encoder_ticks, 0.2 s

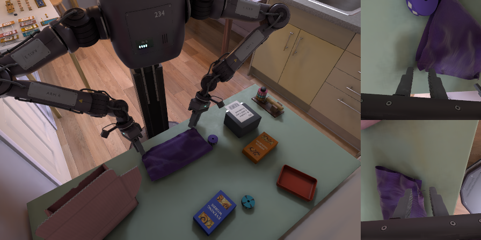R joints 76 68 -126 134 -19 -49 13, 341 -174 37, 45 15 -88, -84 -28 -47, 30. L joints 69 64 -122 132 -16 -30 -26, 300 91 29, 25 -47 -85, 40 -75 53, 26. Torso joints 760. Base. Camera 847 -184 805, -59 23 -77, 40 92 -3
2910,2825,617,3578,1829,1489,2196,30,2839,2776,659,3546,1868,1711,1747,26,760,0,0,2048

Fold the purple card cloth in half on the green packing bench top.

2885,2804,637,3556,1829,1491,2207,30,2835,2751,664,3534,1857,1702,1766,26,760,0,0,2048
